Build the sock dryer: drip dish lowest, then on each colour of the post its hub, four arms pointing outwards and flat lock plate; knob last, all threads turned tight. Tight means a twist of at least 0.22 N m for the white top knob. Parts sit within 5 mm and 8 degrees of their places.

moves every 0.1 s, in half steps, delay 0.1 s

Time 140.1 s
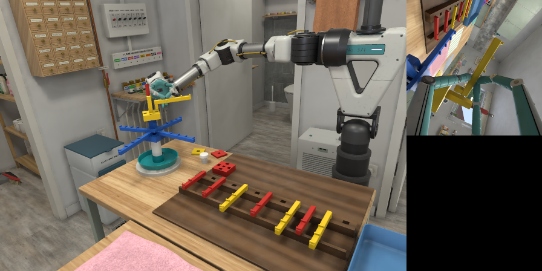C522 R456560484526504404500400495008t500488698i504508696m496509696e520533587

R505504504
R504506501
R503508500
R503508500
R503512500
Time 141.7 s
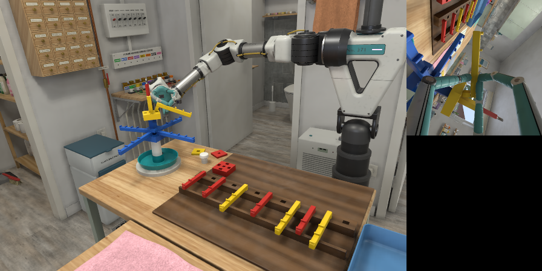C522 R456567485525505403501400495010t500489698i510507697m503511695e520533586

R503470500
R503458500i468488485
R504456501
R504466501
hold
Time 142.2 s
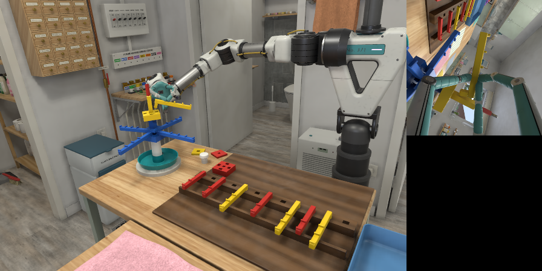C522 R456561485525505403500400495009t500489698i508508697m501511695e521532588

Rt501524491i468488485m517479488
hold
hold
Rt501525490i475481486
Rt501525489
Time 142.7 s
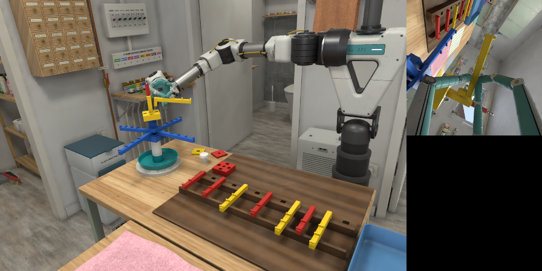C522 R456559485525505403500400495009t500489698i506509697m499511696e521532588

R506496499t501525489
Rt501526489
Rt501526489
Rt501526489
Rt501526489i474482486
Rt501526489
R504494501t501526490
R503482512501494496500
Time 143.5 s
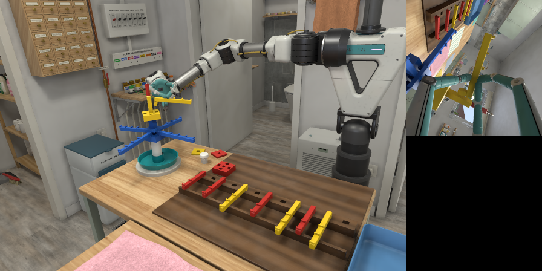C522 R456559485525505403500400495009t500489698i507508697m500510695e521532588

R500468526502490491500
R500460533504488485500t501526489
R502462527506492482500
R507484501510504480500
R510508475510514480500
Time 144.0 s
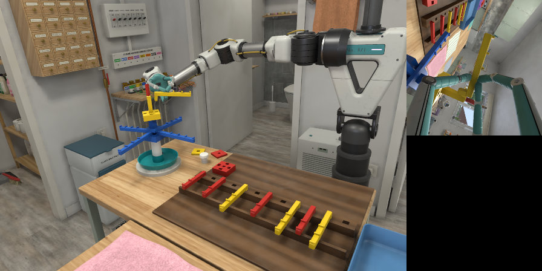C522 R456554489531505405492401492009t500489699i507508697m500510695e520531587

R508530463508510481500
R503538467501500483500
R499530479499494489500
hold
Rt501526489i474483486
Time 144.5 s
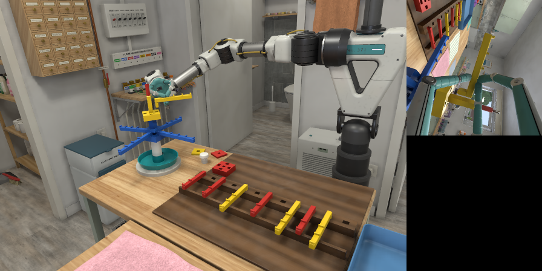C522 R456559484528505404480403489009t500489699i507508697m500510695e519532585

R506496502500500500500
Rt501526489
Rt501526489
R503498502t501526489
R503500502t501526489
